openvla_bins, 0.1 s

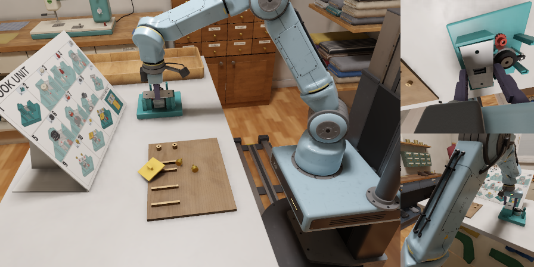R -136 -123 963, 1 78 63, -10 -63 77, 44. Camera 542, -3 -81 -59

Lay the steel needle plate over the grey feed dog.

127 128 128 124 129 127 137
